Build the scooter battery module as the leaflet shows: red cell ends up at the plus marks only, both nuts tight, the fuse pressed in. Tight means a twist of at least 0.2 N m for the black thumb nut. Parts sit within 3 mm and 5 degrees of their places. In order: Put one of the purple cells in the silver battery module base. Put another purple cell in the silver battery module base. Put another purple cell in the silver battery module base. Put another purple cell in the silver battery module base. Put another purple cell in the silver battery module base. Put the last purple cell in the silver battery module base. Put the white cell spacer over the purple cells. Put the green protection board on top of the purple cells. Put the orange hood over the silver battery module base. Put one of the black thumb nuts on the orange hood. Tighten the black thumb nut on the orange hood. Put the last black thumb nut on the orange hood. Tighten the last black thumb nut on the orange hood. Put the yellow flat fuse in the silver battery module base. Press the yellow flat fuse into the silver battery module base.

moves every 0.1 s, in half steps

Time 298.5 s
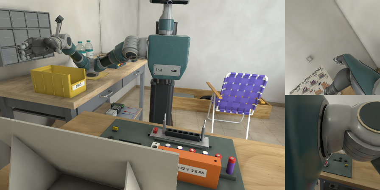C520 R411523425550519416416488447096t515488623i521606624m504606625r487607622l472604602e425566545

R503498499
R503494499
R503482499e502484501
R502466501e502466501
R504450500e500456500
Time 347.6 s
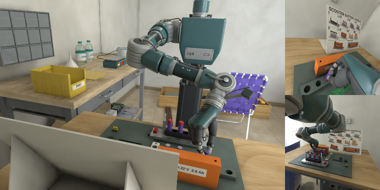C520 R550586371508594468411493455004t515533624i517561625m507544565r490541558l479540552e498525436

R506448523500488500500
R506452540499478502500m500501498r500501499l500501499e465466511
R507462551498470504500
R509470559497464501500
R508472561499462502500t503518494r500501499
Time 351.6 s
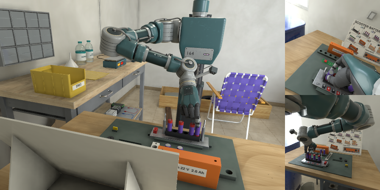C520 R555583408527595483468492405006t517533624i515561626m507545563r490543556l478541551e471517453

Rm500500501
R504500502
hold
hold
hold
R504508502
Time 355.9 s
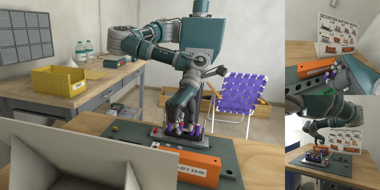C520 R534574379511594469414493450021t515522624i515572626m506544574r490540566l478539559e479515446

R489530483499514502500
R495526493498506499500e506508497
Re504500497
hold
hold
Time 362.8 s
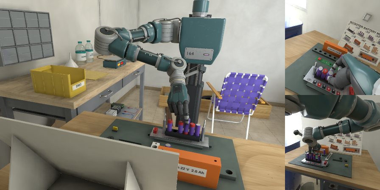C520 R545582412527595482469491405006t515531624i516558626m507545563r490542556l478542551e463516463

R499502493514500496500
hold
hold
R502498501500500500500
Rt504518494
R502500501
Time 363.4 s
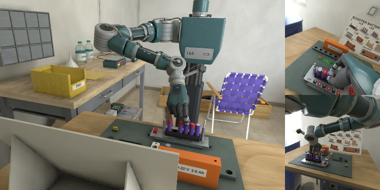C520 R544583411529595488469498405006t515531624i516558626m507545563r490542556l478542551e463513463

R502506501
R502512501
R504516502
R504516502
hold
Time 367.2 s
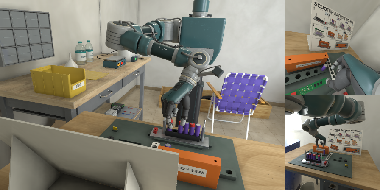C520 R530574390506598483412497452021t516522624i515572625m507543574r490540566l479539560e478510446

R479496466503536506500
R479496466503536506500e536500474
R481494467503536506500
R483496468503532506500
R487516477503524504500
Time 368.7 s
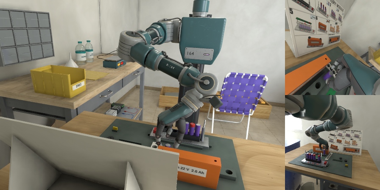C520 R523588379494599487401492488021t516522624i515572625m507543574r490540566l479539560e491519439

hold
hold
hold
Rt500505500i500496500
hold
Rt500505500i500496500
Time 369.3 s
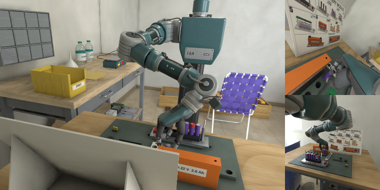C520 R523589379494599487401492488016t516525624i515569625m507543574r490540566l479539560e491519439

Rt500504500i500496500
Rt500504500i500496500
Rt499504500i500496500
Rt499504500i500496500
Rt499504500i500496500
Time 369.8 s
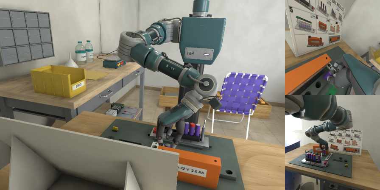C520 R523589379494599487401492488007t515532625i515563625m507543574r490540566l479539560e491519439

Rt500504500i500496500
Rt500503499i500497499
Rt501508497i501492497m500500498r500501498l500500498
Rt501514495i502487495m500500497r500500497l501500497
Rt501515495i502486495m500500497
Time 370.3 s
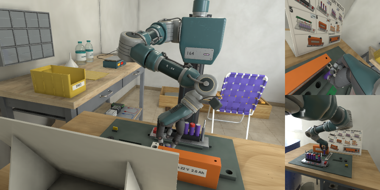C520 R523589379494599487401492488004t515533624i515561625m507543572r490540564l479539558e491519439

Rm500500497r500500497l501501497
Rt502515495m500500497r500500497
Ri502486495m500500497l500500498
Rt502516495m500500497r500500497l500500498
R502488501m500500497l500500498
R502470501m500500497r500501497l500501498
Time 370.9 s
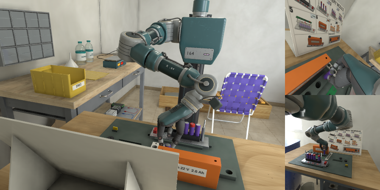C520 R523589379494599487401492488004t515534624i515561625m507544568r490540560l479540554e491519439

R505456507500496500500m500500497l500501498
R508452518500484500500
R511458531499474502500i503485495m500501498r500501499l500501498
R513468539499466502500e465470520
R516478542499462502500e466470521
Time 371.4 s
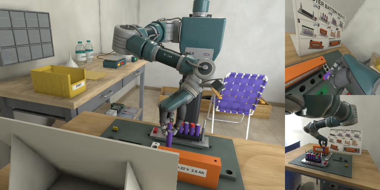C520 R524578384495599486404492475004t515534624i516561625m507544564r490541557l478541551e484512442

R519480542499462502500i502485495r499501499
R518480543499462502500
R518480543499460502500
R515478544499460502500
R516480542499462502500
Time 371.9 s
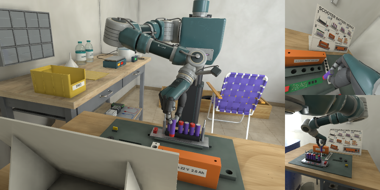C520 R529573396500599483421490440004t515534624i516561625m507545563r490542556l478542551e475507449

R516478542499462502500e471476530
R516480542501462503500e467476532
R516480542501460503500e468476535
R516480542500460500500
R516478542500462500500
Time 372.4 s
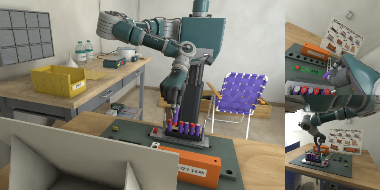C520 R532567406504599483447488416004t515534624i516561625m507545563r490542556l478542551e467501457

R516480542499462502500
R515492535499466502500
R511514526500476500500
R508522515500488500500
R505514507
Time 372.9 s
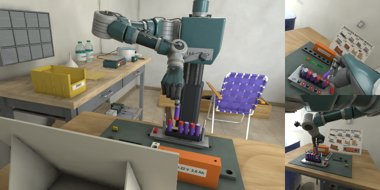C520 R535568414507598484469487406004t515534624i516561625m507545563r490542556l478542551e461501464

R504504502
Rt503515495r500501500e499494502
hold
hold
hold
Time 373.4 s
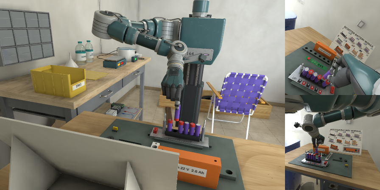C520 R535568414507598484469487406004t516534624i516561625m507545563r490543556l478542551e462501464

R503512506494500503500
R503528511488500505500
R506540514486500506500
R505540512483500507500
R507538513484500505500e511540488
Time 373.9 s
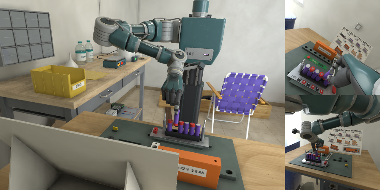C520 R535575416503597475470477408004t516534624i516561625m507545563r490543556l478542551e463509461

R506532510486500504500
R503522506
R503514504496500503500
R502508501
R504506502
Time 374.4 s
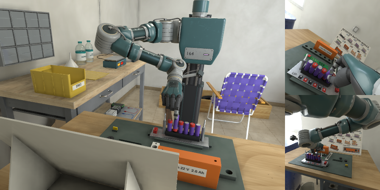C520 R535581417501595468470470409004t516534624i516561625m507545563r490543556l478542551e465514460

R503504506
R504502509503500499500
R503500506505500498500
R503498499511500497500
R499500493516500495500
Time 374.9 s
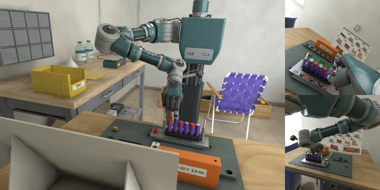C520 R536582418502596472470474408004t516534624i516561625m507545563r490543556l478542551e465514460

R498502487522500493500e491468509
R496504486524500493500
R499502486523500492500
R500500491
R501498498505500498500
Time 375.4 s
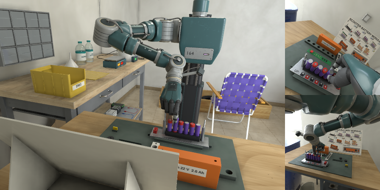C520 R535583415508599489469492405004t516534624i516561625m507545563r490543556l478542551e463508462

R502498501
hold
R502500501
R502506501
R502514501
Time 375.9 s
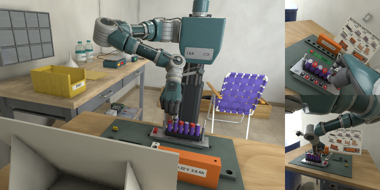C520 R535583415508599490469493405004t516534624i516561625m507545563r490543556l478542551e463508462

R504518502
R504516502
hold
hold
hold
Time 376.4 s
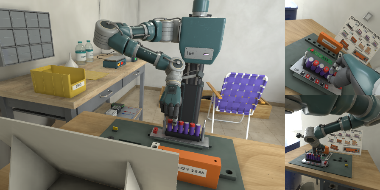C520 R535586415508599490469493405004t516534624i516561625m507545563r490543556l478542551e463510461

hold
Rt501508498i501492498
Rt500499500i500499500
Ri500501500
Rt500498500i500501500
Rt500498500i500502500
Rt500497500i500502500
Rt500491500i500508500m500499504r500498503l500499503
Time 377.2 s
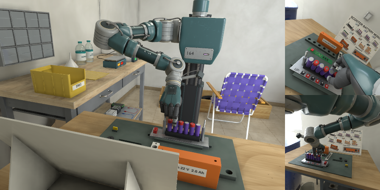C520 R535586415508599490469493405010t516530624i516565625m507544563r490543556l478542551e463510461

Rm500500506r500497504
Ri499505500m499500506r500498507l501498506
Rm499500506l501499503
Rm499499505r500500504
Rm500500502l500500502
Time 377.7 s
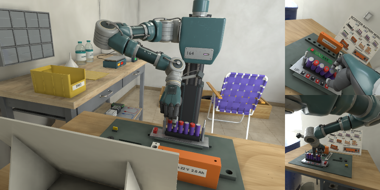C520 R535586415508599490469493405020t515523624i515572625m506543573r490540564l479540556e463510461

R502490501m500500502r500500502
R502472501r500500502
R494462490501500503500l500500502
R479462471502500505500
R462476448506500510500e497460505
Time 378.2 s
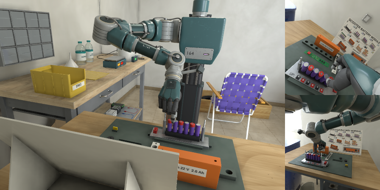C520 R531579411506599491469493405020t515522624i515572625m506543574r490540566l478540559e462506463

R447496429510500512500e503468499
R440512418510500515500l501499500e506478492
R436520416510502515500e509486487
R437524419509502514500e515496481
R439532422509500514500e520506475
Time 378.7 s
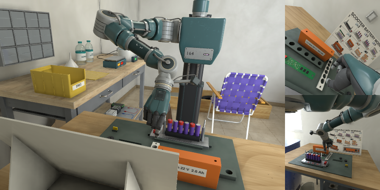C520 R515583390494600501469499405020t515522624i515572625m506543574r490540566l479539559e465501460

R454544442506500510500e520518475
R476552469503500506500
R493542492
R500522500
hold
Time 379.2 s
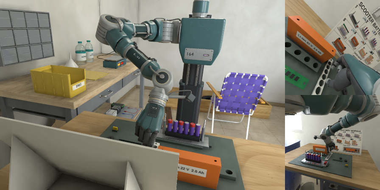C520 R510593384490599503469500405020t515522624i515572625m506543574r490540566l479539559e468505456

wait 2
Rt500499500i500502500
Rt499492502i499510502
Rt499480502i499522501
Rt500471499i500528498
Rt501474497i501523496
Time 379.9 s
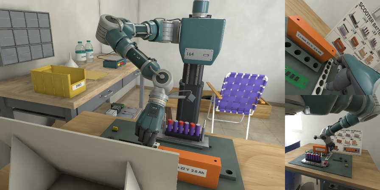C520 R510593384490599503469500405049t515504626i514593627m506543574r490540566l479539559e468505456

hold
Rt500493498
Ri500501500
hold
Rt500508501i500490502
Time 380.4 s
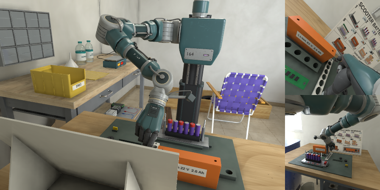C520 R510593384490599503469500405072t515488623i515606624m506543574r490540566l479539559e468505456

R504500502t500514501i500484501
R504502502t500515500i500484497
R502504501t500513493i500488490
R502506501t500513486i500489485
R502506501t500509485i500496492
